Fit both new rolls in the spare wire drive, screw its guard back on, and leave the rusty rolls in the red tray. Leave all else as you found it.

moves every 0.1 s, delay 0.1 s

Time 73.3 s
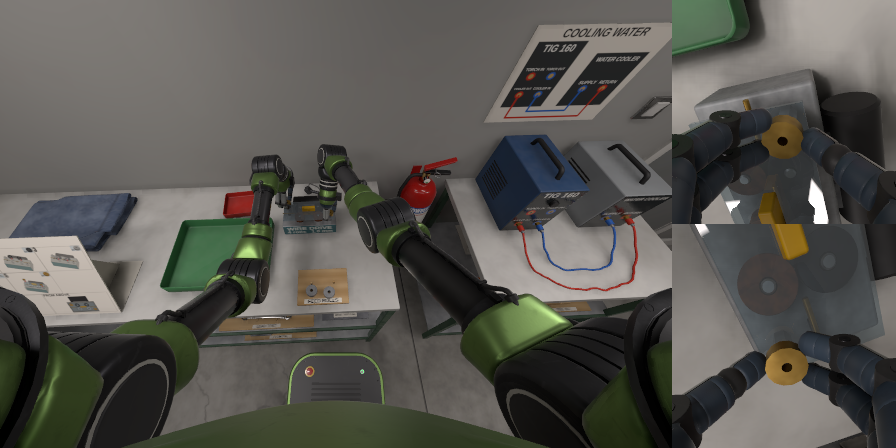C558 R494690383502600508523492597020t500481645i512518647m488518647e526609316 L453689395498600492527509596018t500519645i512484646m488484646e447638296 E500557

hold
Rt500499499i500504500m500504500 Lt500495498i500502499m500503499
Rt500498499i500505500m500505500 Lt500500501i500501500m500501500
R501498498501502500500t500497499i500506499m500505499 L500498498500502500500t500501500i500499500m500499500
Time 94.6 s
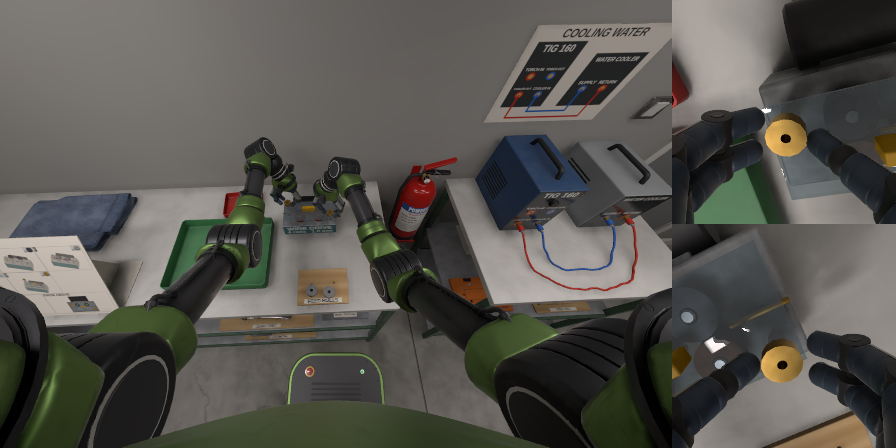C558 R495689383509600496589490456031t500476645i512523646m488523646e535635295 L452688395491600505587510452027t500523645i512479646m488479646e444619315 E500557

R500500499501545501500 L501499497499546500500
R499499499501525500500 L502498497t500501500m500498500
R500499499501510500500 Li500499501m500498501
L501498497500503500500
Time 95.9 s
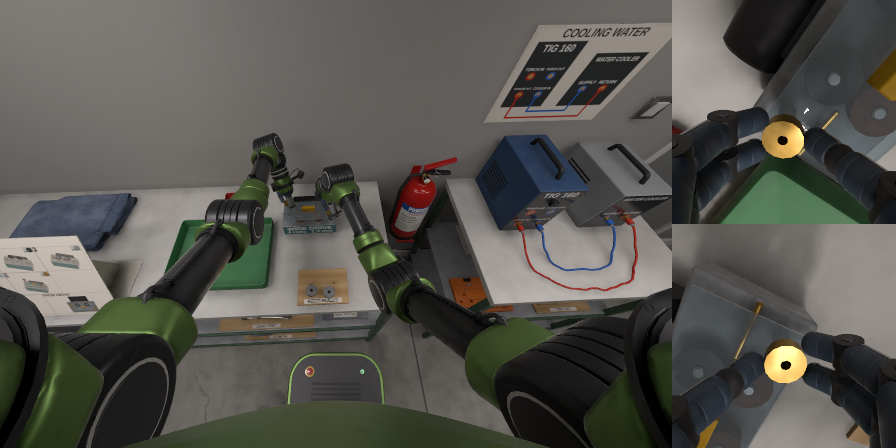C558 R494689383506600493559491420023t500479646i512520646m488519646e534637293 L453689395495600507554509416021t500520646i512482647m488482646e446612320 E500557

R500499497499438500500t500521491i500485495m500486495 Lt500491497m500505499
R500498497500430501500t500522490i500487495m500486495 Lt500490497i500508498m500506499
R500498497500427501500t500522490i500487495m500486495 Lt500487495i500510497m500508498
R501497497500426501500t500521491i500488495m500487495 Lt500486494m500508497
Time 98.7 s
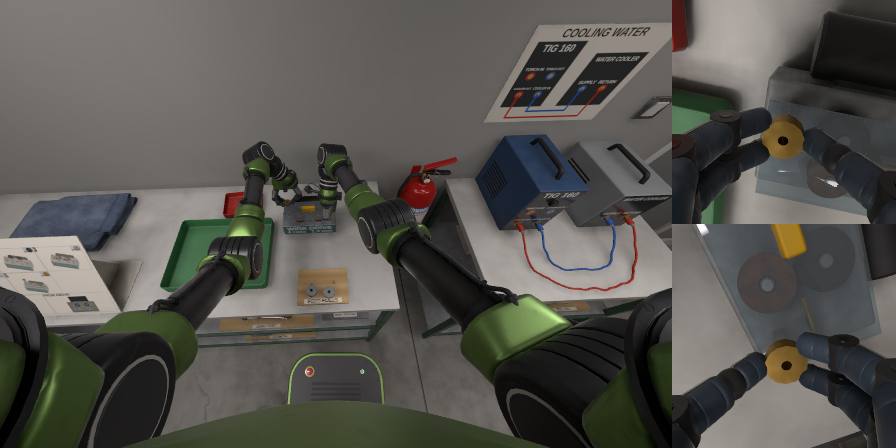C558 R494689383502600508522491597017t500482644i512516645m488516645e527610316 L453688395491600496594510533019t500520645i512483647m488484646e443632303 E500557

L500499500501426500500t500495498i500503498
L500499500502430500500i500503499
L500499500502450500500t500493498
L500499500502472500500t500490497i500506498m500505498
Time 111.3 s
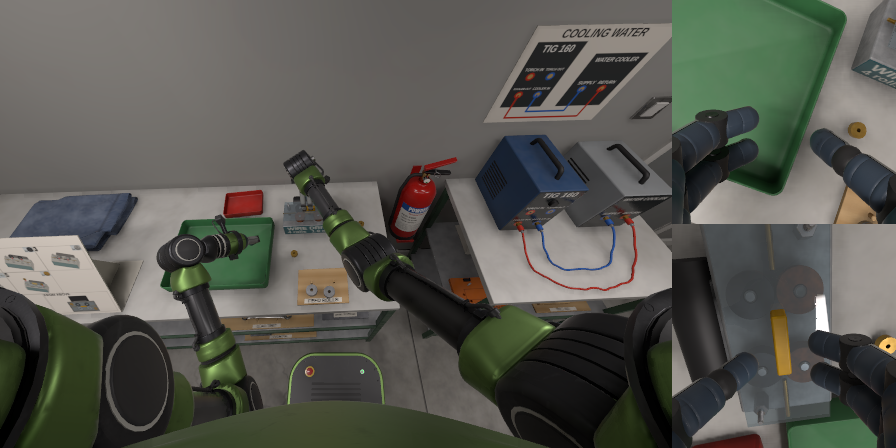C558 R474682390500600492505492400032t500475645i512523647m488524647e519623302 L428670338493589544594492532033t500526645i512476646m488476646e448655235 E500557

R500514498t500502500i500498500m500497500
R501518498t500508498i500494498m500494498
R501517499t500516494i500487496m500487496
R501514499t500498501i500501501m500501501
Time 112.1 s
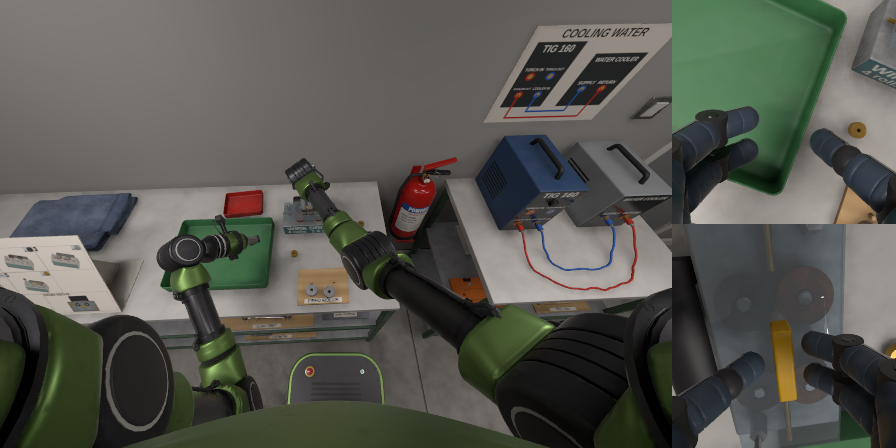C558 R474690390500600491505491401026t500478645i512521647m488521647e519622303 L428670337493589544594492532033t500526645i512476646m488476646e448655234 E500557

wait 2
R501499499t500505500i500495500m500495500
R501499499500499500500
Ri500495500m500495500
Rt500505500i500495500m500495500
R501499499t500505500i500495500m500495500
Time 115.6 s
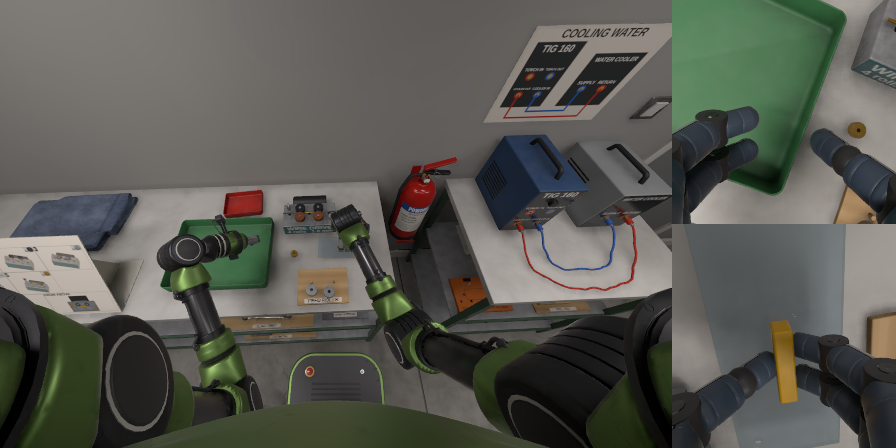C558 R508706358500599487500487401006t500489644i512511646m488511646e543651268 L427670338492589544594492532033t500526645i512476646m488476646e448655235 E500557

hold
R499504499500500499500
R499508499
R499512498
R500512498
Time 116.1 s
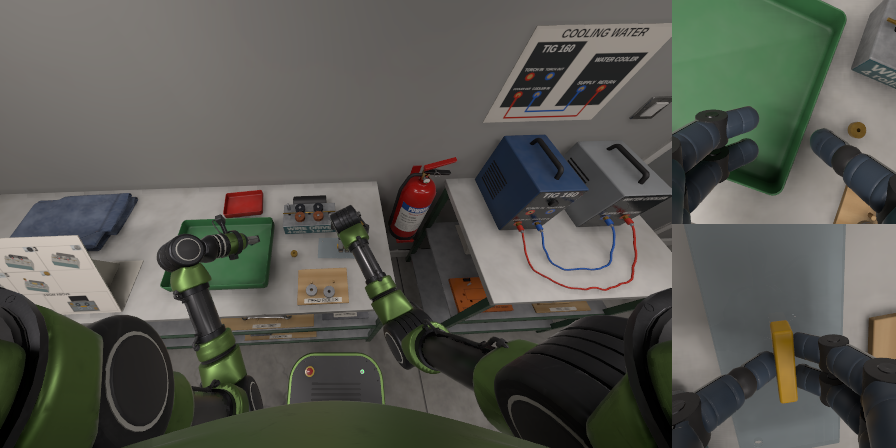C558 R507708358501599487499487401006t500489644i512511646m488511646e543651268 L427670338493589544594492532033t500526645i512476646m488476646e448655235 E500557

R500511499
R501508499
hold
R501502499
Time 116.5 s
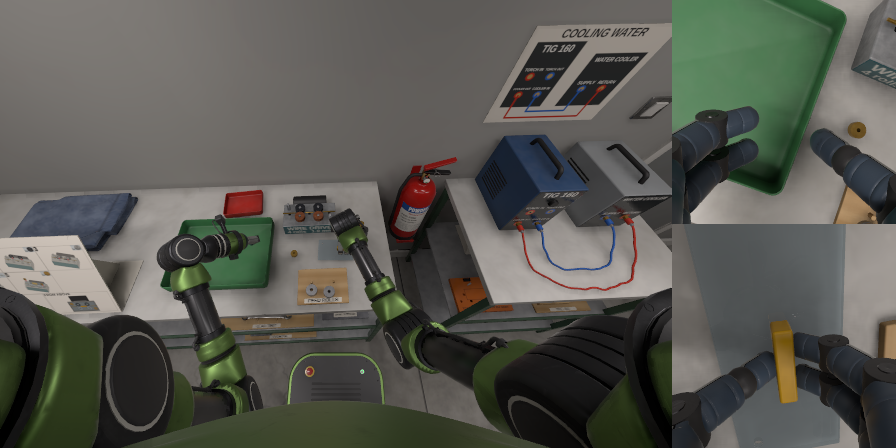C558 R507711357501599487499487401006t500489644i512511646m488511646e543651268 L427670338492589544594492532033t500526645i512476646m488476646e448655235 E500557

hold
hold
Rt500517492i500484493m500485493 L506499506499501500500t500505500i500495500m500494500
Rt500506498i500495498m500495498 L512500514496502501500t500506500i500494500m500493500
Rt500499500i500501500m500501500 L521501526493503501500
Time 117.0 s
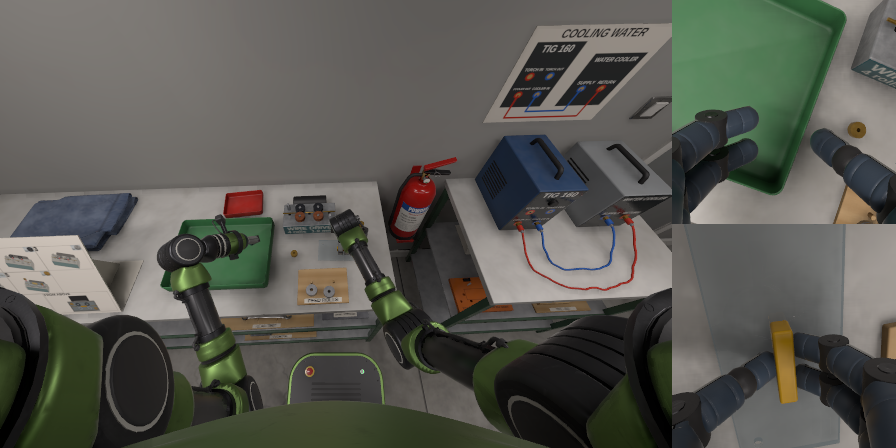C558 R507712358501599487499487401006t500488644i512511646m488511646e543651269 L428670339493590544594492532038t500528645i512473646m488473646e447655237 E500557

R500498499t500498500i500502500m500502500 L529503536490504501500
R500492499t500497500i500503500m500503500 L537506545489505501500
R501483499t500497500i500504500m500504500 L542508551487505500500
R502472499501501500500t500492500i500508500m500508500 L544511553487505500500
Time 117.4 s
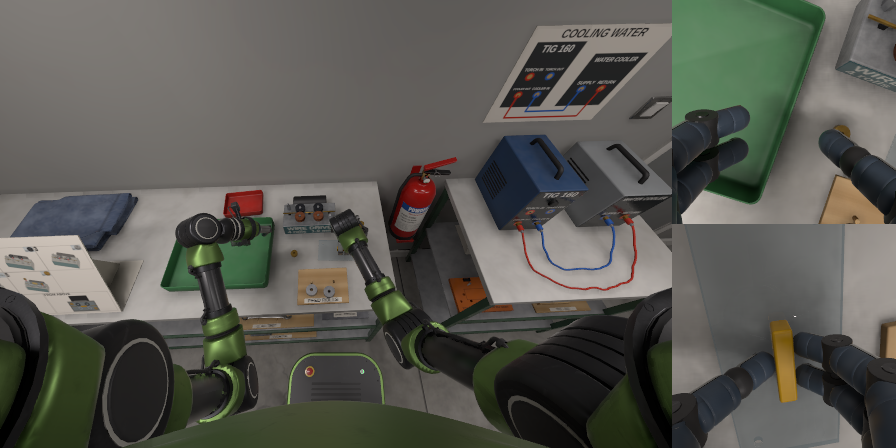C558 R507711357501599487499487401012t500485645i512515647m488514646e543651268 L438672350493594534596497528045t500532645i512470646m488469646e443655253 E500557

R505462497502502500500t500493501 L545514554486504499500
R514454493506506500500 L545517554486503499500
R525450489510510500500 L544519553485503499500
R535453485513515500500t500499500 L541520549485502500500
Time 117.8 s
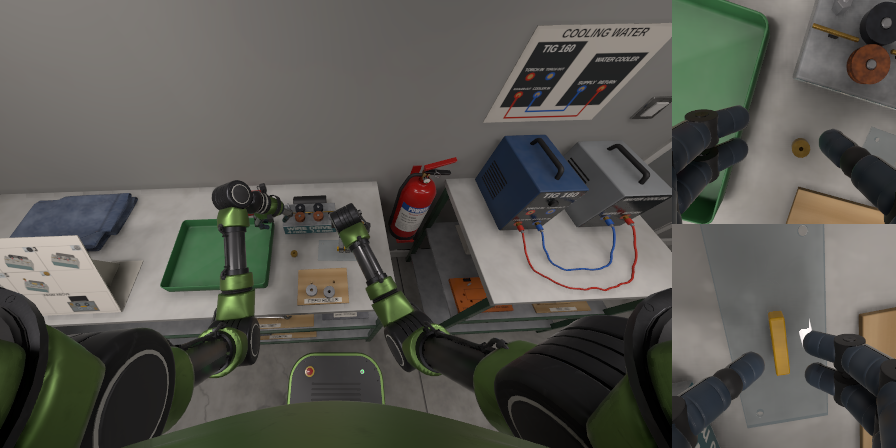C558 R510698356500600491496492400026t500478645i512521647m488521646e545652264 L452677368495598518597501524045t500532645i512470646m488469646e443649275 E500557

R541460483514518500500 L537520544486501500500
R544467482515519500500 L529517534488501500500
R546472482514520500500 L521512524491500499500
R546476481514521501500 L512507514
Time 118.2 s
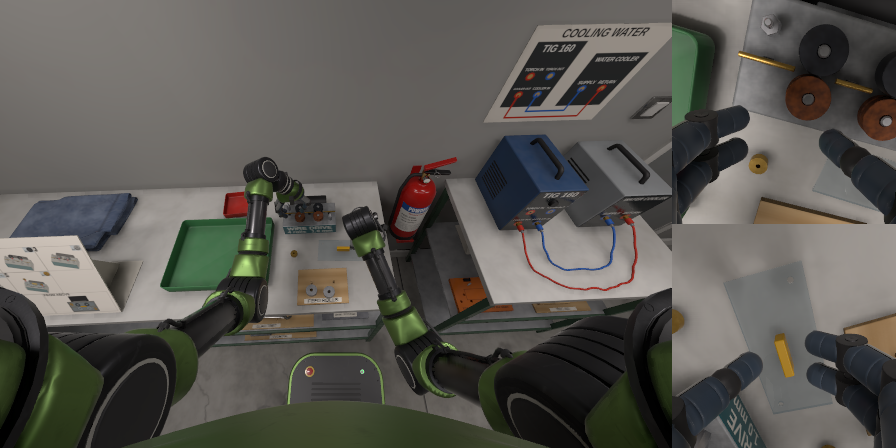C558 R522686352500600508477507403027t500477645i512522647m488522646e551655252 L463684382495600502597505522045t500532645i512470646m488469646e446640292 E500557

R545479481513521502500
R545481481512522502500 L501501501500500500500
R545483482512522503500
R545484483511522503500
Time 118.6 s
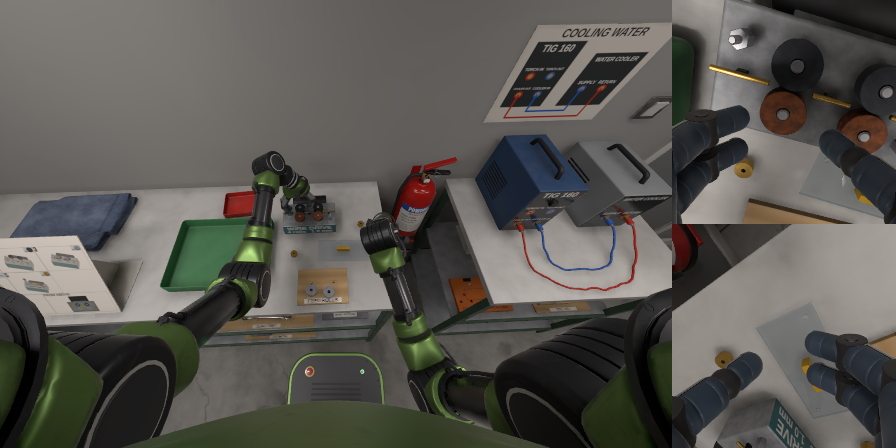C558 R537679346501598522454520413028t500477645i512522647m488522646e555656240 L465685384495600499597505522045t500532645i512470646m488469646e447639295 E500557

R545485483511522504500
R544486483511521504500
R543486483512521505500
R539487484511519505500
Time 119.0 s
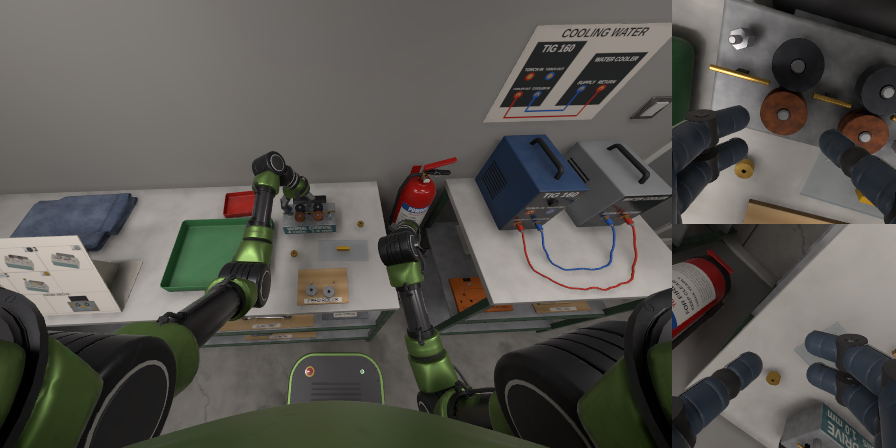C558 R552674341503594534434527430028t500477645i512522647m488522646e558655230 L465685384495600499597505522045t500532645i512470646m488469646e447639295 E500557

R535488485510518506500
R527490488508514505500 L500499499
R520493492506510504500
R511496495504506502500
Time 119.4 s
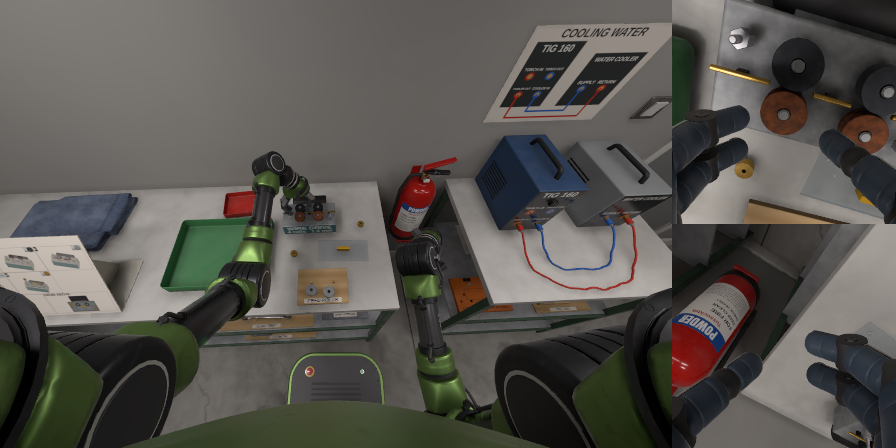C558 R563670337504590543420529447028t500477645i512522647m488522646e557654223 L465685384495600499597505522045t500532645i512470646m488469646e447639295 E500557

hold
hold
hold
hold
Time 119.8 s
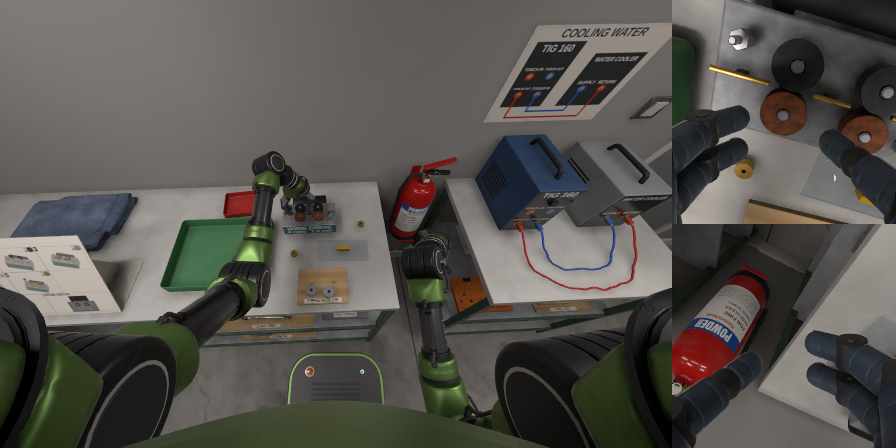C558 R565669337505589545418529451028t500477645i512522647m488522646e557653222 L465685384495600499597505522045t500532645i512470646m488469646e447639295 E500557

hold
hold
L499499499
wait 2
L499507499
L499514498
L499522498
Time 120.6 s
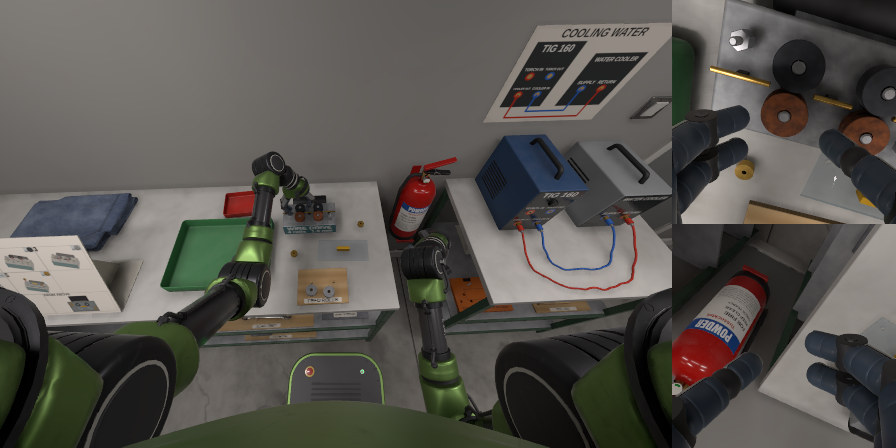C558 R565669337505589545418529451028t500477645i512522647m488522646e557653222 L465687385495600499597505522045t500532645i512470646m488469646e447639295 E500557

L499525498
L499524499
L500519499
L500512499
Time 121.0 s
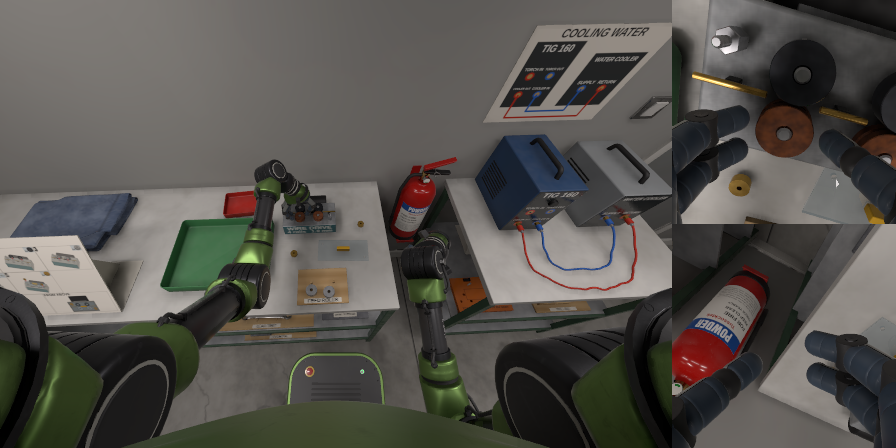C558 R565669337505589545418529451028t500477645i512522647m488522646e557653222 L465695384495600499597505522045t500532645i512470646m488469646e447639295 E500557

hold
hold
hold
hold
L500499499500499500500t500496500i500505500m500504500
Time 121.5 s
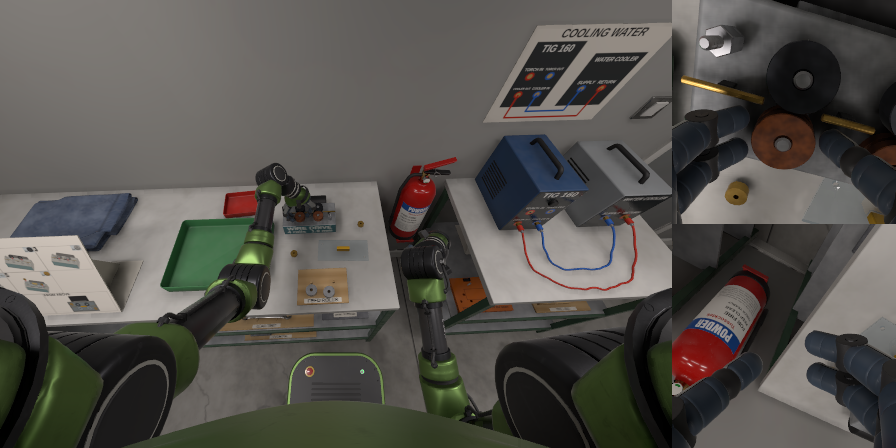C558 R565669337505589545418529451028t500477645i512522647m488522646e557653222 L465696384495600499597505522045t500532645i512470646m488469646e447639294 E500557

hold
Lt500496500i500505500m500504500
Lt500496500i500505500m500504500
Lt500496500m500504500
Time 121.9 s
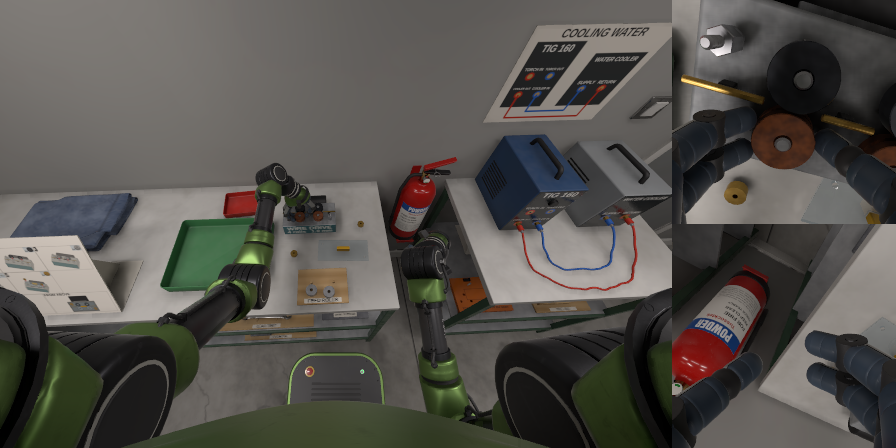C558 R565669337505589545418529451028t500477645i512522647m488522646e557653222 L465696384495600499597505523035t500527645i512475646m488474646e447639294 E500557

L500498499t500500501i500501500m500499500
L500493499t500488496i500509497m500508498
L500487499t500476490i500519493m500517494
L500481499t500472487i500522492m500521493
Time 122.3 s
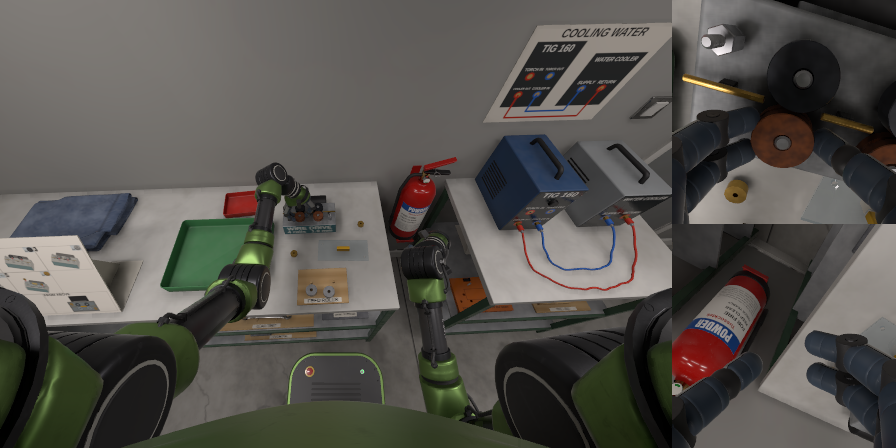C558 R565669337505589545418529451028t500477645i512522647m488522646e557653222 L465695384495600499597505523031t500524645i512477646m488476646e447639294 E500557

L500477499t500476490i500521493m500518494
L499476499m500519494
L499478499
L500484499
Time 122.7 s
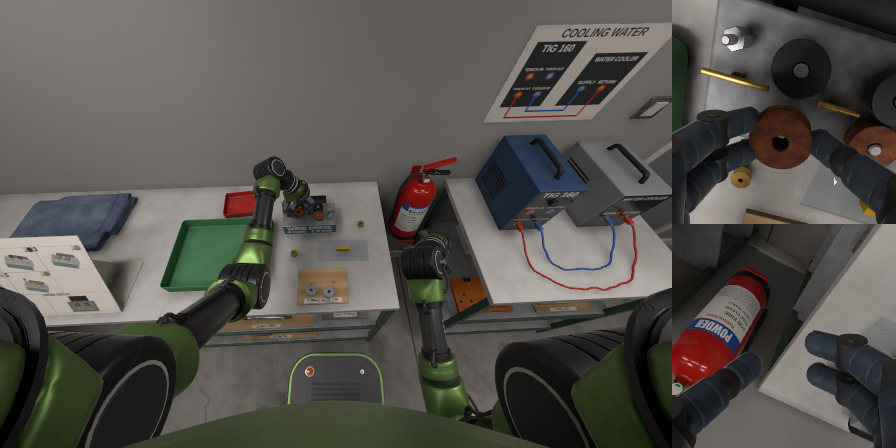C558 R565669337505589545418529451028t500477645i512522647m488522646e557653222 L465688384495600499597505523030t500523644i512477646m488476646e447639295 E500557

L500491499
Lt500478492
hold
Lm500518494
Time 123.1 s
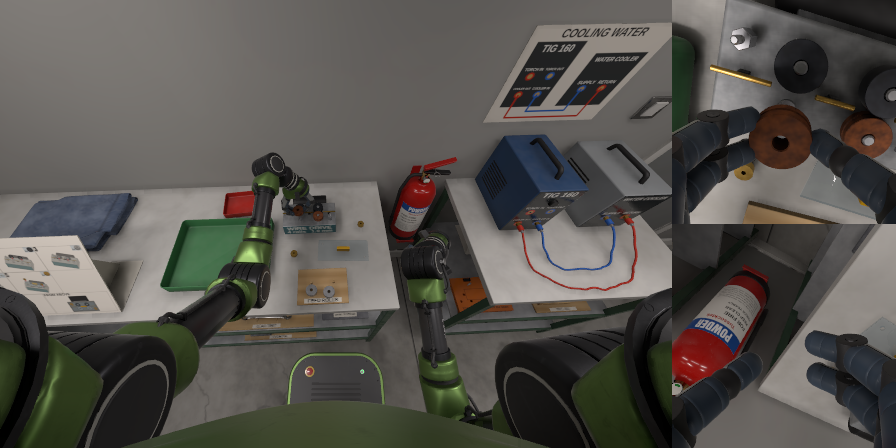C558 R565669337505589545418529451028t500477645i512522647m488522646e557653222 L465686384495600499597505523030t500523644i512477646m488476646e447639295 E500557

Lt500478492i500520493
L500494499t500479492m500517495
L499487499i500519493
L493480502504500500500
L483475507509499499500
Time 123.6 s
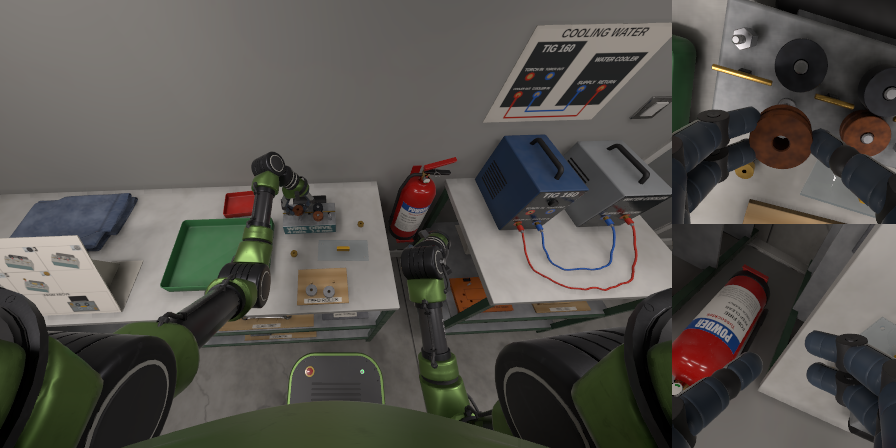C558 R565669337505589545418529451028t500477645i512522647m488522646e557653222 L465684384495600499597505523030t500524644i512477646m488476646e447639295 E500557

L470475513514498499500
L457478518518497499500
L448484523520496500500t500480493i500519494
L442490526519496500500
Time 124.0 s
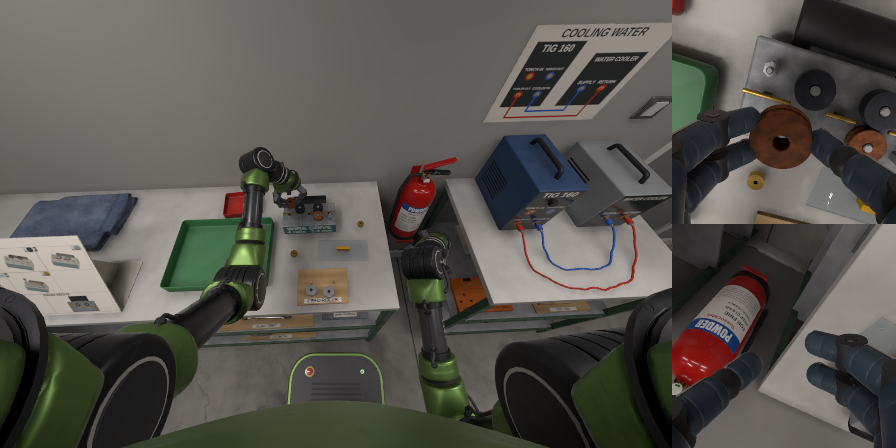C558 R565669337505589545418529451028t500477645i512522647m488522646e557653222 L455676390496599515597500526030t500524644i512477646m488476646e442641292 E500557

L440495528517496501500
R500500499 L439498529514496502500
L439501529511496502500i500518494m500516495
L439503529508496503500t500481493
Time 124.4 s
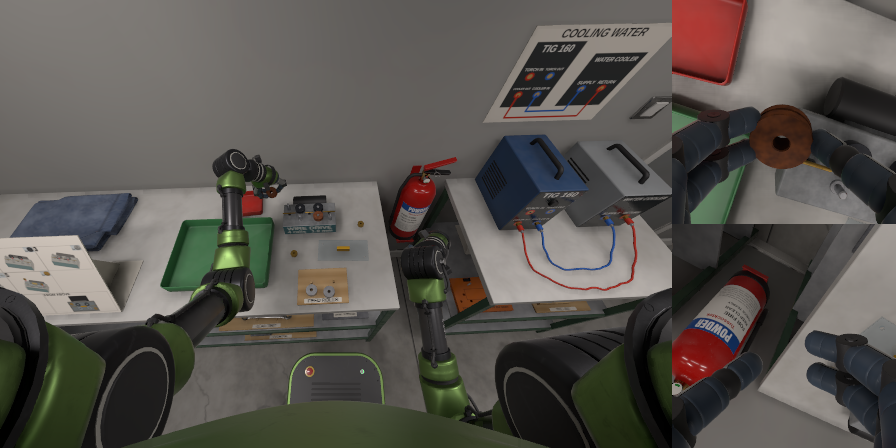C558 R565669337505589545418529451028t500477645i512522647m488522646e558653222 L435675400494595532595496530030t500524644i512477646m488476646e435640293 E500557

L439504529507497502500
L439504529505497502500
L441504528504498502500
L447504526504498502500
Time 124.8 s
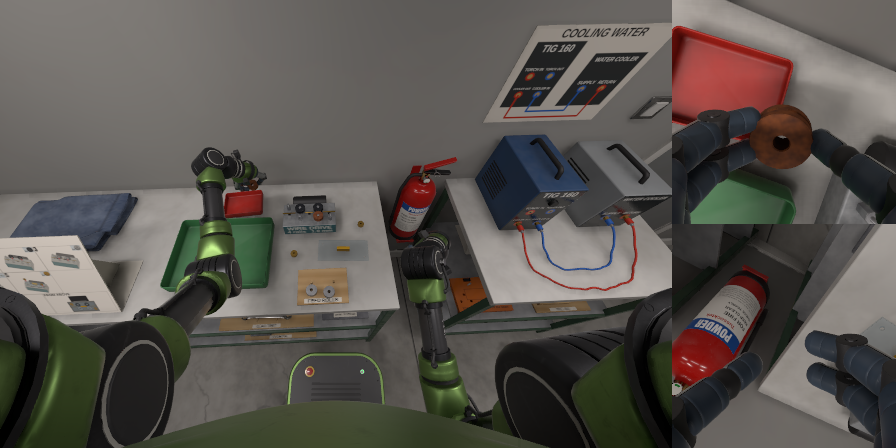C558 R565670337505589545418529451028t500477645i512522647m488522646e558653222 L415677410491592538594496533030t500524644i512477646m488476646e427632301 E500557

L456503521
L466502515
L478500509
L489499504501500500500
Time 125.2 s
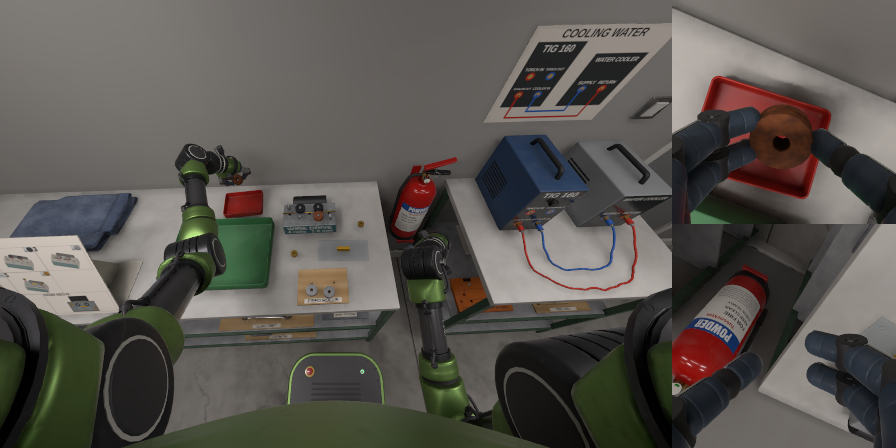C558 R565669337505589545418529451028t500477645i512522647m488522646e558653221 L401679417489591541594496534030t500524644i512477646m488476646e420624307 E500557

hold
hold
hold
hold
hold
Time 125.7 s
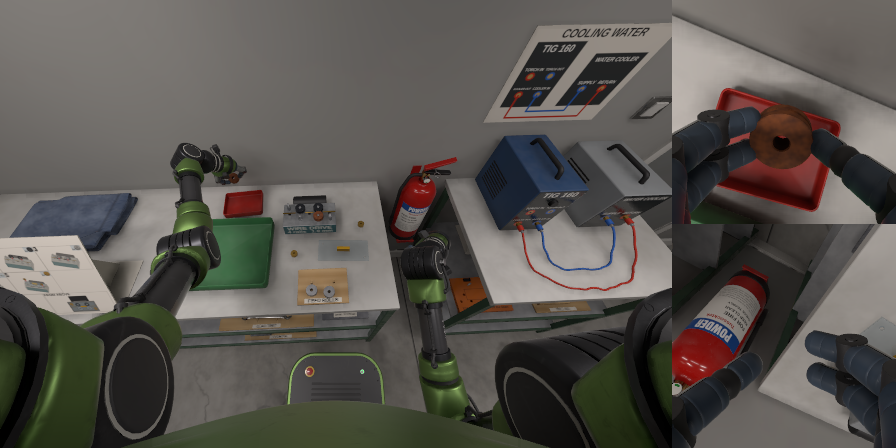C558 R565670337505589545418529451028t500477645i512522647m488522646e558653221 L399679418489590541594496534030t500524644i512477646m488476646e419623308 E500557

hold
L502498499
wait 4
R500504499e500505502 L500503498e500505500
R500513499e500514502 L500512498e500513500
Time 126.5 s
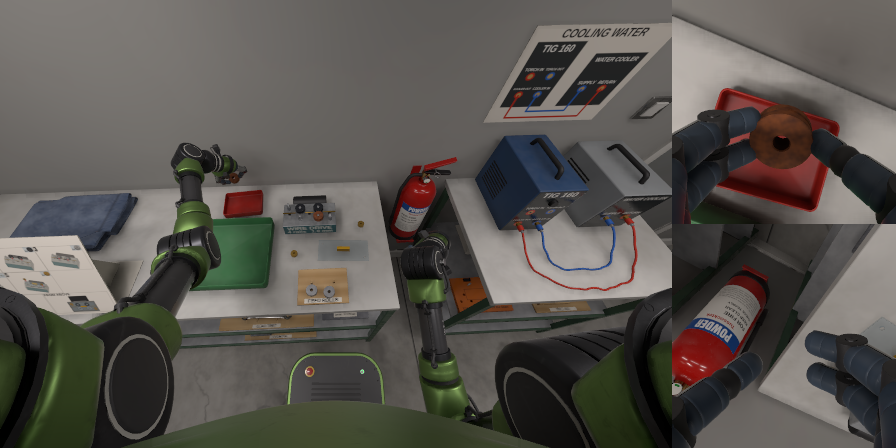C558 R565669337505589545418529451028t500477645i512522647m488522646e558654221 L399679418489590541594496534030t500524644i512477646m488476646e419623308 E500557

R500523499e500522501 L501522498e500522500
R501530499e500527500 L501529499e500526501
R501532499e500528500 L501531499e500527501
R501531498e500528500 L501529499e500527501
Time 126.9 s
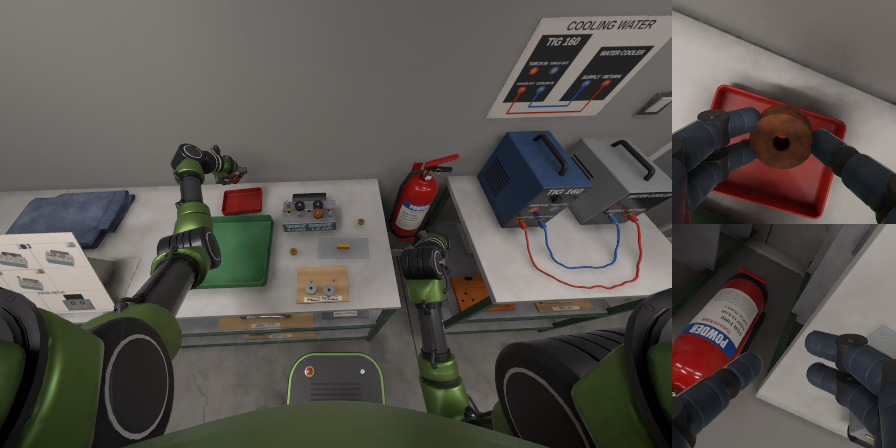C558 R565670337505589545418529451028t500477645i512522647m488522646e558655221 L399680418489590541594496534030t500524644i512477646m488476646e419624308 E500557

R501525498e500528502 L501523499e500527501
R501516498e500522503 L501514499e500521501
hold
hold
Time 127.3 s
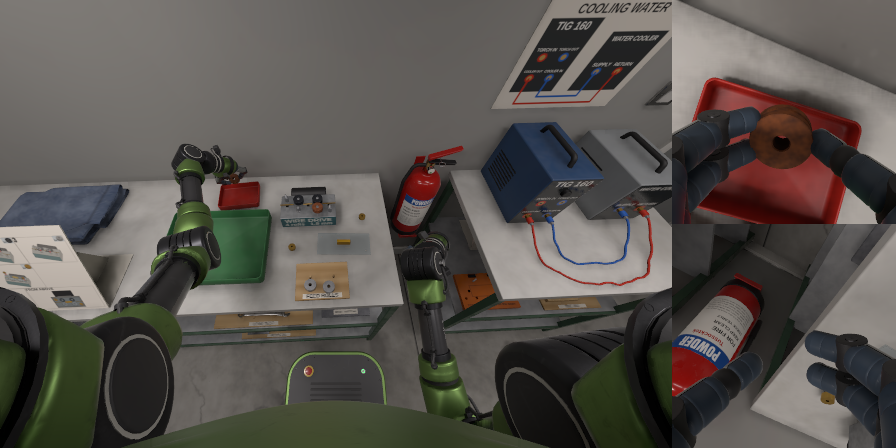C558 R565670336505589545418529451028t500477645i512522647m488522646e558654221 L399679418489590541594496534030t500524644i512477646m488476646e419623308 E500557

hold
hold
R500500499 L501502498500502502500
L501505498500505503500
L501508498500510505500
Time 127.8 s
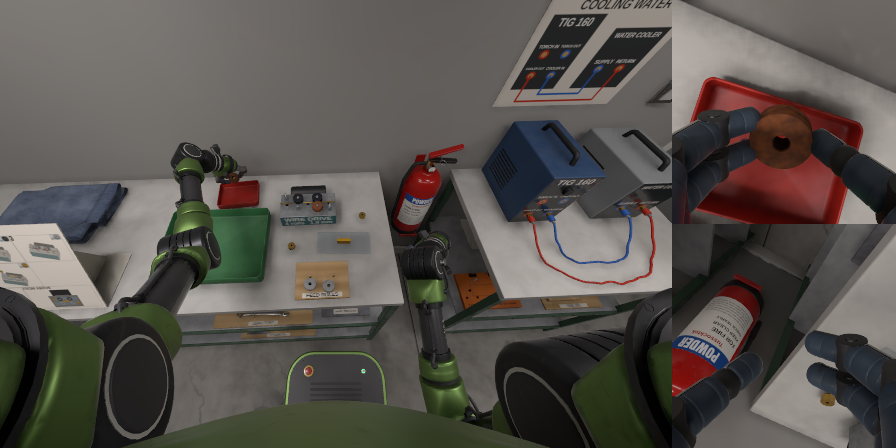C558 R565669336505589545418529451028t500477645i512522647m488522646e558653221 L399679418489590541594496533030t500524644i512477646m488476646e419623308 E500557

L501510499500513506500
L501516498500513506500
L501523499499510506500
L501529498499506504500
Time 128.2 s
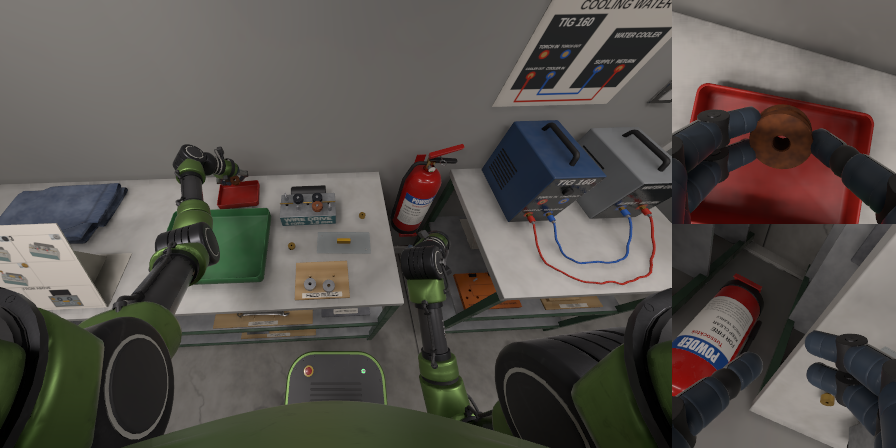C558 R565669336505589545418529451028t500477645i512522647m488522646e558653221 L399683418489590543598502520030t500524644i512477646m488476646e419620311 E500557

L501529499
L501523498
L501516498
hold
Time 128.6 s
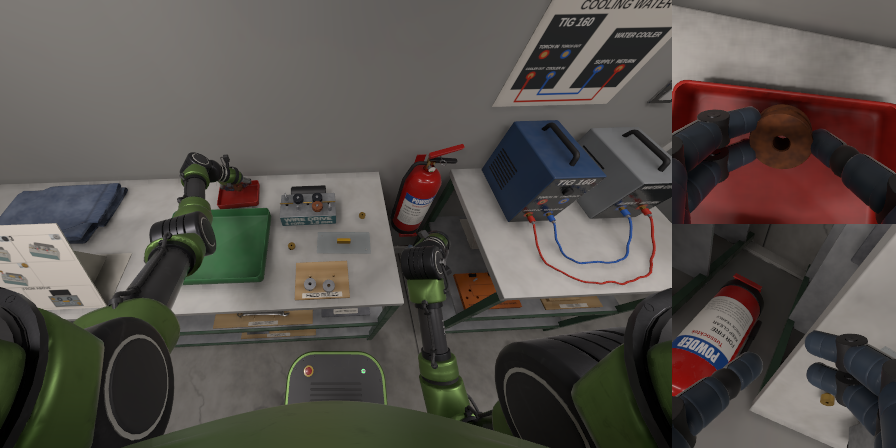C558 R565669336505589545418529451028t500477645i512522647m488522646e558653221 L399693418488590543599505516030t500524644i512477646m488476646e418615314 E500557

L501503498
hold
hold
hold
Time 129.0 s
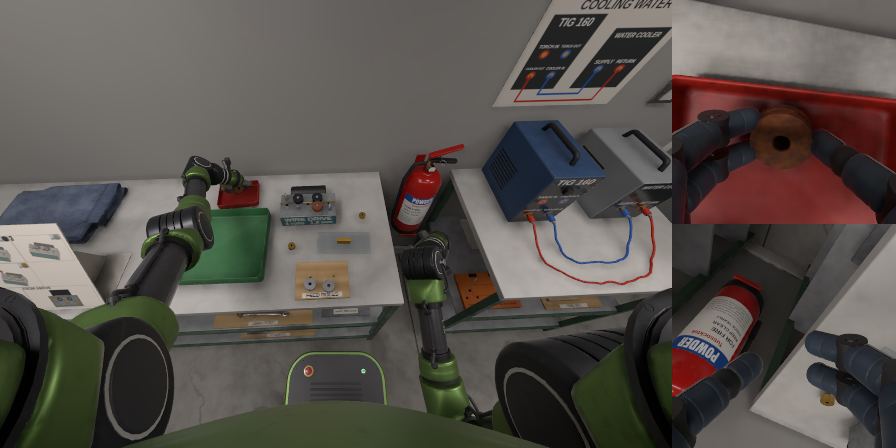C558 R565669336505589545418529451028t500477645i512522647m488522646e558653221 L399695418488590543599505516030t500524644i512477646m488476646e417613315 E500557

L501498498
Lt500491498i500510498m500508498
Lt500500499i500501500m500501500
Lt500501500i500499500m500499500
Lt500502500i500497500m500497500
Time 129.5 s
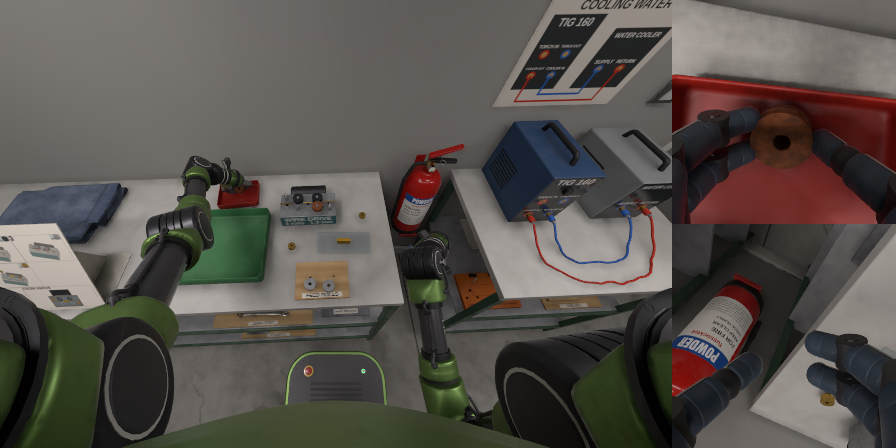C558 R565669336505589545418529451028t500477645i512522647m488522646e558653221 L399694418488590542599505516033t500526644i512476647m488476646e417613315 E500557

Lt500503500i500496500m500496500
hold
L501499498i500496500m500497500
Lt500502501
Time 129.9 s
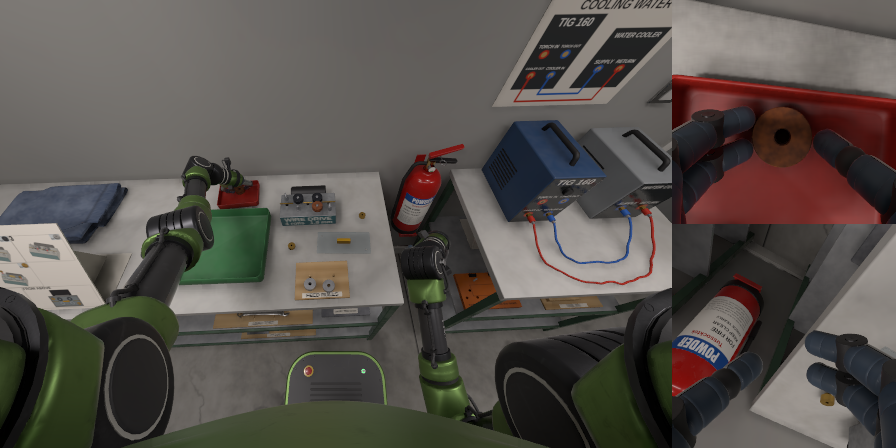C558 R565669337505589545418529451028t500477645i512522647m488522646e558653221 L399695418488590542599505516041t500529645i512471647m488471646e417614315 E500557

Lt500502501
Lt500502501
L501494498m500499500
L501487499t500501500
L501478498
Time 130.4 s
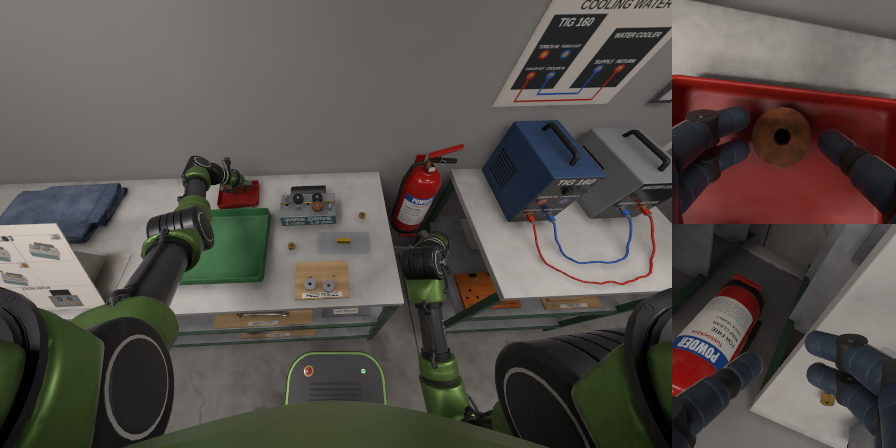C558 R565669336505589545418529451028t500477645i512522647m488522646e558653221 L399693418488590542599505516044t500531646i512470647m488470646e418615314 E500557

L502470498
L509464495501500500500
L521461491
L536462485501499499500
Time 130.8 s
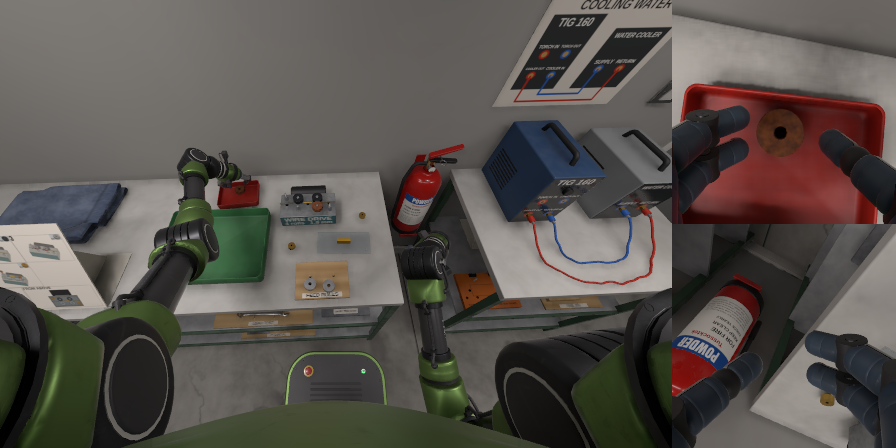C558 R565669336505589545418529451028t500477645i512522647m488522646e558653221 L402683417488589543599505517045t500532646i512470647m488470646e420622309 E500557

L548464479502498498500
L557469476503498496500
L562473474503498495500
L564477474502498494500
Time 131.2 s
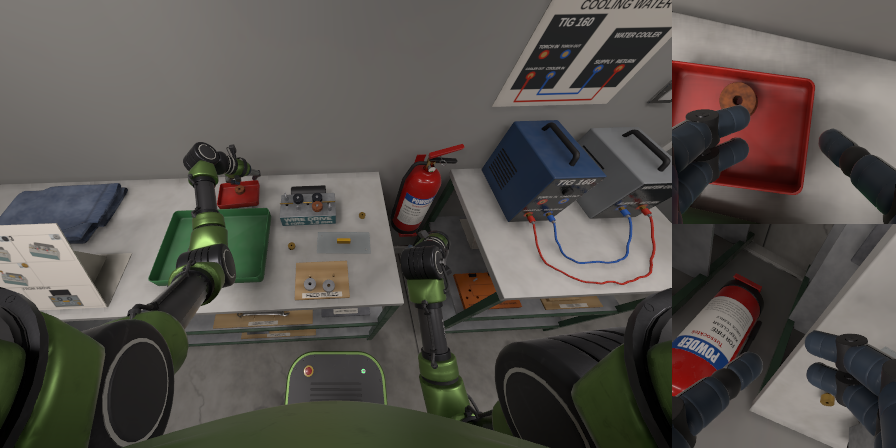C558 R565669337505589545418529451028t500477645i512522647m488522646e558653222 L418672411490589545598501519045t500532646i512470647m488470646e429634299 E500557

L564479473501499494500
L565482473500499494500
L565484473498500494500
L566486474495500494500
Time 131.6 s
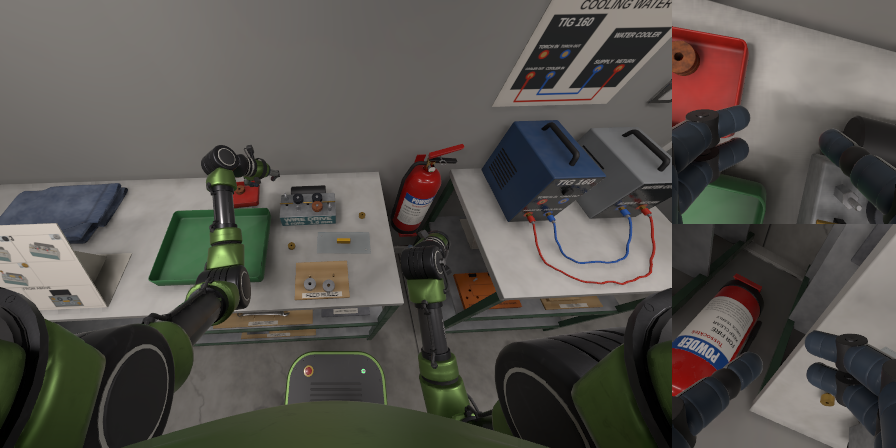C558 R565669337505589545418529451028t500477645i512522647m488522646e558653222 L439666402495589545598495520045t500532646i512470647m488470646e437641291 E500557

L566488474492500495500
L566490475488499496500
L565493475483499498500
L562496477480499500500
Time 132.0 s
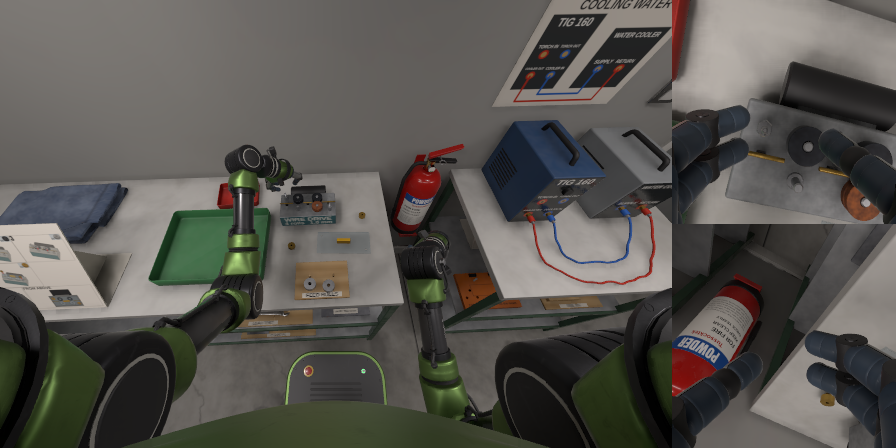C558 R564669337505589545418529451028t500477645i512522647m488522646e558653222 L461663394499594534597493522045t500532646i512470647m488470646e444642290 E500557

L557499479477499501500
L550504482477500502500
L542508485478500503500
L530513489483500503500
